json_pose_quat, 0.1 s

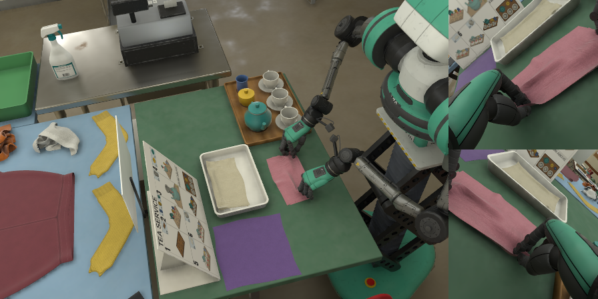R 334 -207 14, 7 8 -99, 99 12 8, 1, tips 13 44 122, 25 50 126, 4 69 124, -12 55 122, -27 57 110. L 340 -24 15, 7 -6 -100, -99 8 -8, 0, tips 14 -39 124, 19 -52 126, 4 -56 124, -12 -48 122, -28 -49 110. Base. Camera 759 861 1282, -10 -67 -73, -97 22 -7
{"right": {"position": [0.334, -0.207, 0.014], "rotation": [0.000, -0.663, -0.747, -0.052], "gripper": 0.001, "thumb": [0.013, 0.044, 0.122], "index": [0.025, 0.050, 0.126], "middle": [0.004, 0.069, 0.124], "ring": [-0.012, 0.055, 0.122], "little": [-0.027, 0.057, 0.110]}, "left": {"position": [0.340, -0.024, 0.015], "rotation": [0.006, -0.677, 0.734, -0.046], "gripper": 0.000, "thumb": [0.014, -0.039, 0.124], "index": [0.019, -0.052, 0.126], "middle": [0.004, -0.056, 0.124], "ring": [-0.012, -0.048, 0.122], "little": [-0.028, -0.049, 0.110]}, "base": [0.000, 0.000, 0.000]}

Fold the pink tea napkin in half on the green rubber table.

{"right": {"position": [0.334, -0.207, 0.013], "rotation": [0.001, -0.663, -0.747, -0.051], "gripper": 0.000, "thumb": [0.017, 0.057, 0.117], "index": [0.020, 0.036, 0.120], "middle": [0.004, 0.069, 0.123], "ring": [-0.012, 0.054, 0.122]}, "left": {"position": [0.338, -0.023, 0.013], "rotation": [0.006, -0.677, 0.735, -0.044], "thumb": [0.018, -0.058, 0.117], "index": [0.019, -0.037, 0.120], "middle": [0.004, -0.053, 0.123], "ring": [-0.012, -0.047, 0.122]}}
